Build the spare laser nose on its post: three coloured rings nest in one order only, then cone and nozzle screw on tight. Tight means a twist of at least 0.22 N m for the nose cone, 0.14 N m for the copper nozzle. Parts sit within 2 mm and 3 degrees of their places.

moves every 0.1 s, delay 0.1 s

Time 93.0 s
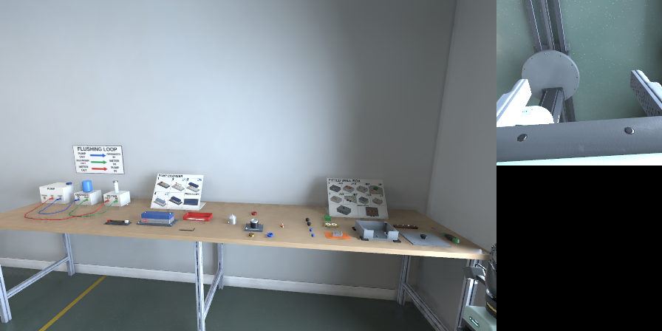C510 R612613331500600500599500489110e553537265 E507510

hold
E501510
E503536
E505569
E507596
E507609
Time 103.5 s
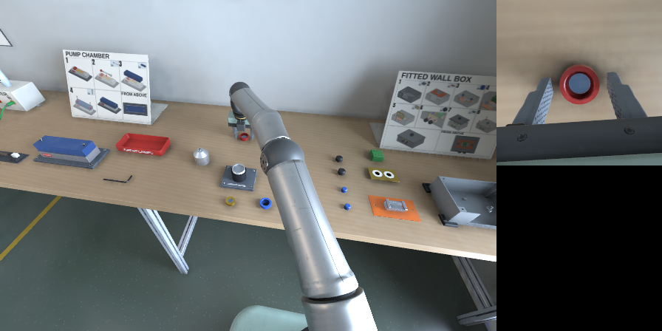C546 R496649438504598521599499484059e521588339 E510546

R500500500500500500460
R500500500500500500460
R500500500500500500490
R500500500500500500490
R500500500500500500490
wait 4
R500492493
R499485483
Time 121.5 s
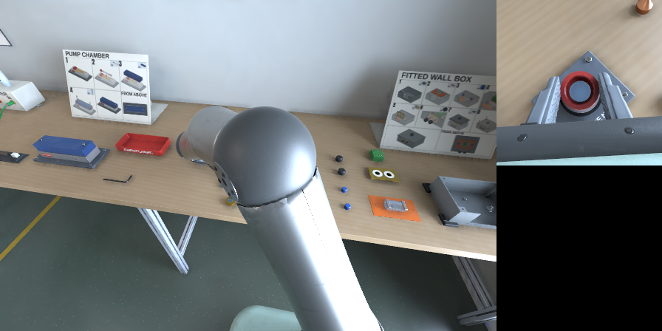C546 R494633380549574546568500427041e505539290 E510546

R500504500
hold
hold
R500502500500500500515
hold
R500501500
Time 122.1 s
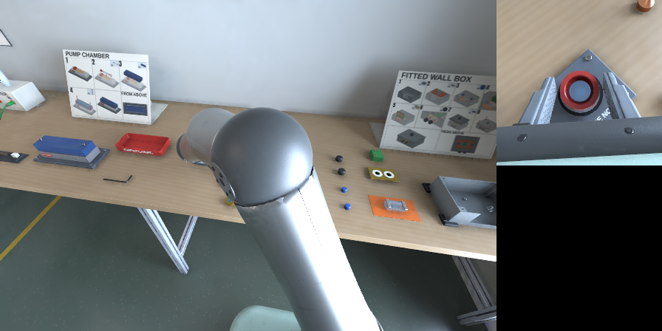C546 R494635380549574546568500427056e505539290 E510546

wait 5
R499500500
hold
hold
hold
R500492499496497504500
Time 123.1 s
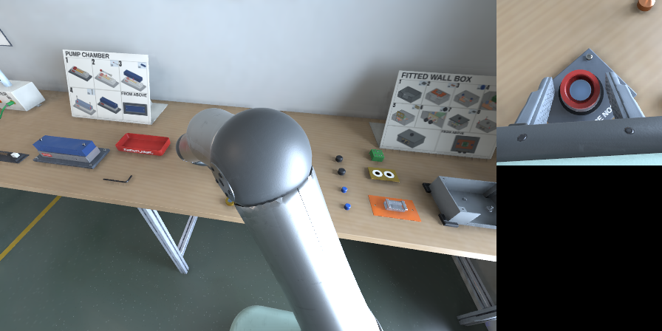C546 R494635380549574546568500427056e504540290 E510546

R500484497492493508500
R504477491491491510500
R508477485490490509500
R517486477489490508500
R522499472489491508500
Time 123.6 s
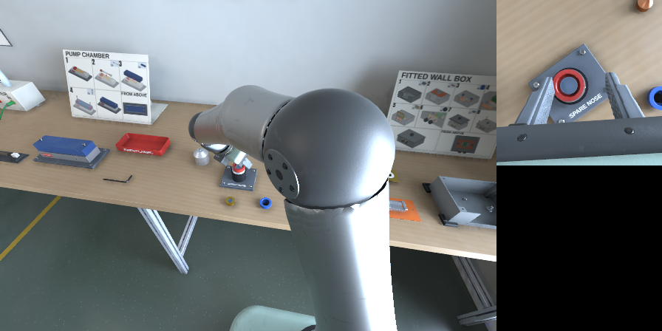C546 R496625375531587539578500438056e517532285 E510546

R523511470489491508500
R523518470488491508500
R522522471488491507500
R520524473488491507500
R517524476487491506500
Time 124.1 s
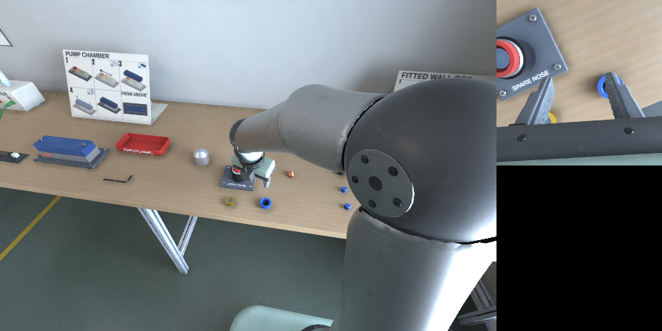C546 R509633359512597523588500453056e531526276 E510546

R514522481487491506500
R509518486487490506500
R504513491488491505500
R501507496493495502500
hold
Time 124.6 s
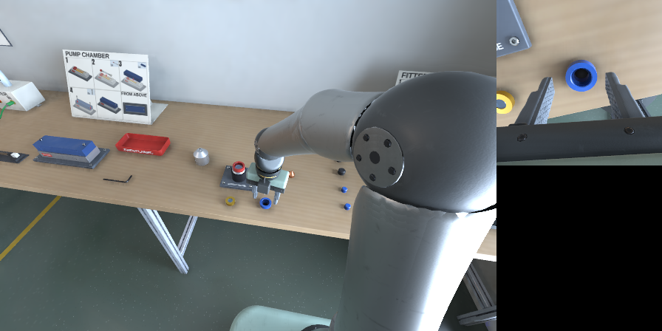C546 R514643351500600501595500468056e535528281 E510546

R500500499499500500500
hold
hold
R501508500
R501515500
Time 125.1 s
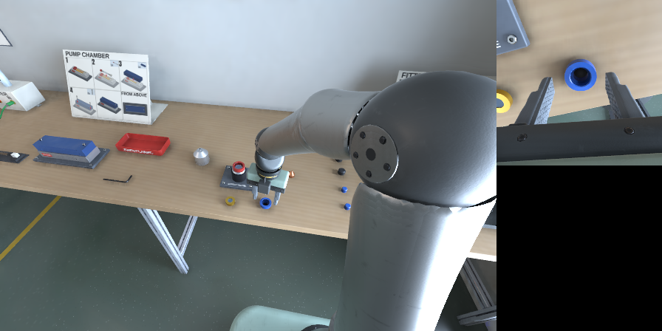C546 R514644351500600500595500468056e534528283 E510546

R501514500
R501508500
R500504500
hold
hold
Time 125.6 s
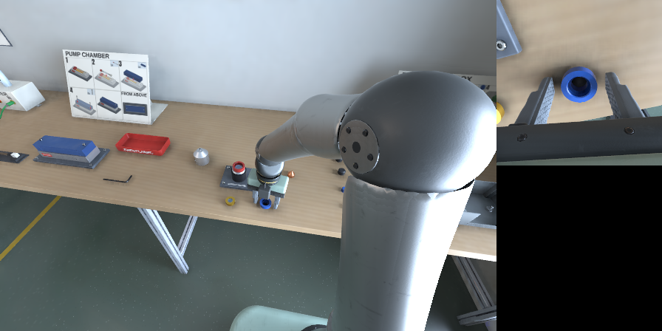C546 R515649350500600500595500468056e534529286 E510546

hold
R500500500500500500460
R500500500500500500460
R500500500500500500460
R500500500500500500490
R500500500500500500490
R500499500500500500490
hold
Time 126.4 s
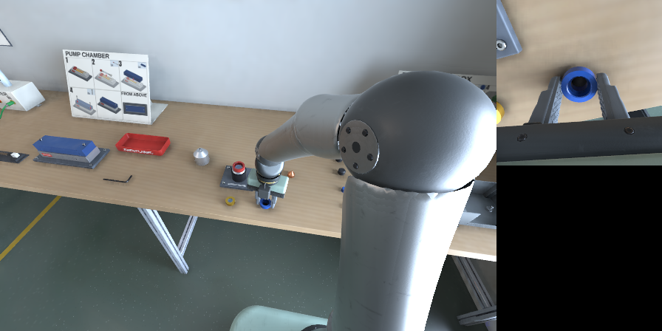C546 R515649350500600500595500468037e534529286 E510546

R500500500
hold
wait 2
R498491503500499500500
R495481507500498500500
R489476513500497500500
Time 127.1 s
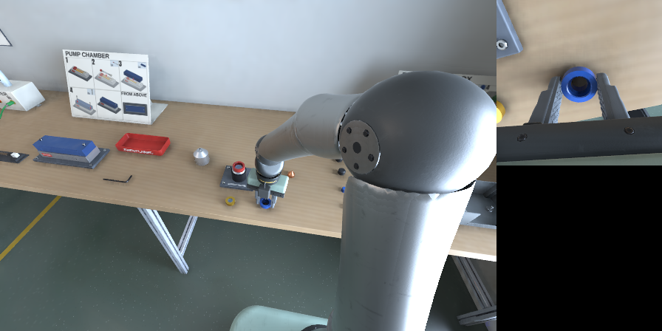C546 R514647351500600500595500469037e534529285 E510546

R484474520
R479475527500498500500
R477477530500498500500
R475480532500498500500
R474483532501498500500
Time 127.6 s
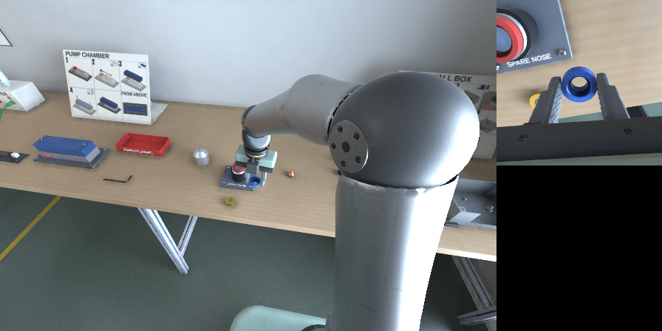C546 R505634363500600500596500473037e531531288 E510546

R476489530501497500500
R480495526
R486502519500498500500
R491506511500498500500
R496504504
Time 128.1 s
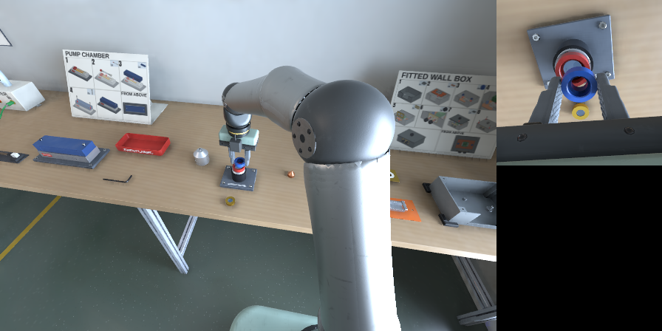C546 R493629378500600500597500477037e526537299 E510546

R499501501501499501500
hold
R500500500500500500500
R500501500
R501502500
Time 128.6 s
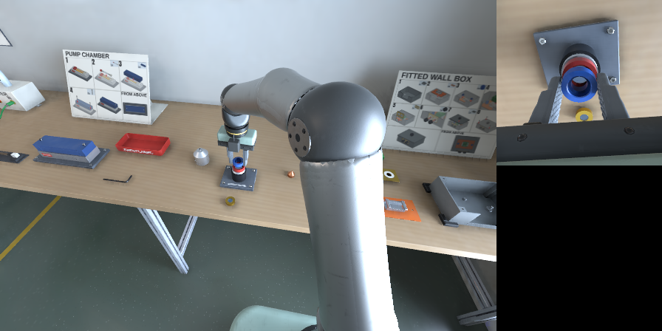C546 R492630379500600501598500479037e525538301 E510546

R501504500
R500505500
R500505500
R500505500
R500505500
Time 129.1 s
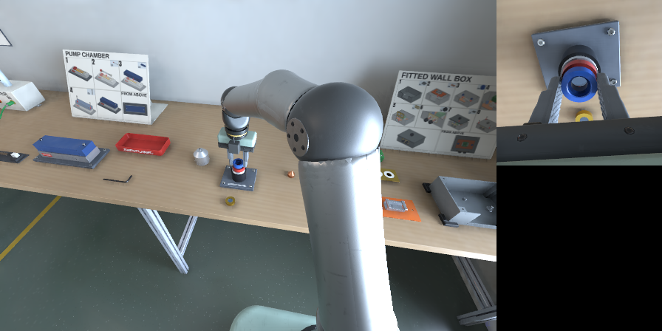C546 R492632379500600501598500479037e525539301 E510546

hold
hold
R500501500500500500515
hold
hold
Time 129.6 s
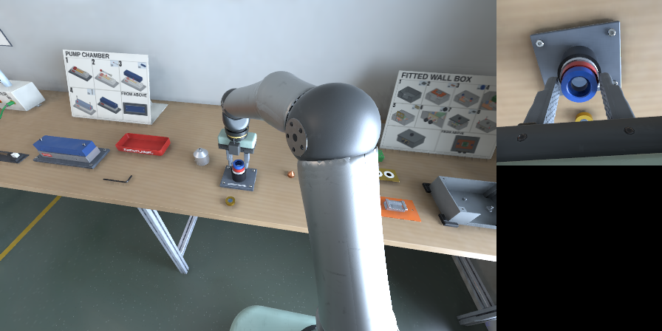C546 R492633379500600501598500479052e525539302 E510546

R500500500
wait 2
R498498493500499500500
R496497485500497500500
R494501476500497500500
R493507469500497500497
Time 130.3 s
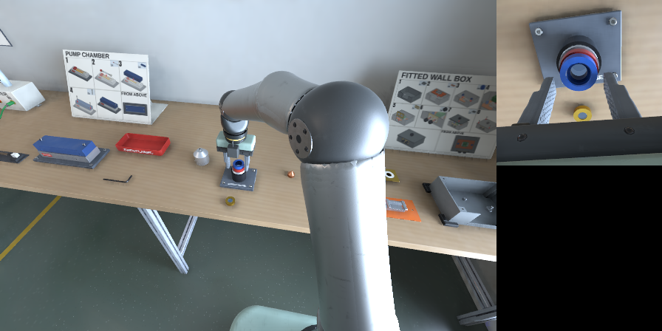C546 R491633374500600501598500481052e525537299 E510546

R492512465500496500500
R491514465499496500500
R492515469499497500500
R494515475500497500500
R496513482500496500500
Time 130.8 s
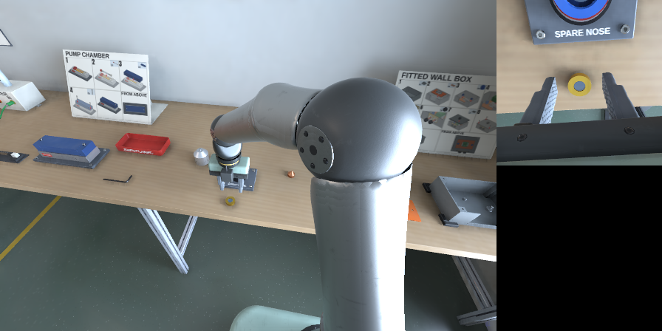C546 R487640356500600501599500487049e525533291 E510546

R498510489499497499500
R499505496499498500500
R500502499
R501500500500500500500
R500500500
